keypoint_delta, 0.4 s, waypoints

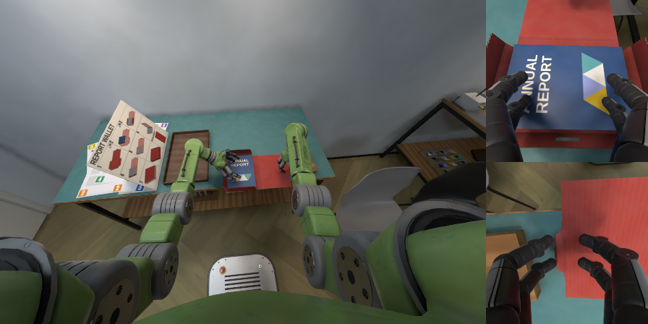R 244 739 476, 8 99 -6, -99 8 -7, 32, tips 19 -25 146, 18 23 147, -18 23 147, -18 -23 147. L -40 737 476, 71 71 5, 7 0 -100, 104, tips 19 60 147, 18 -60 147, -18 -60 147, -18 60 147. Base. Head -5 55. Camera 780, 0 82 57, 100 0 0

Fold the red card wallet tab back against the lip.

R481499517527505467418488463t500471500i500530500m500530500r500470500 L500508498500501503501500494i500500500m500500500r500494501 B500500500 E500500
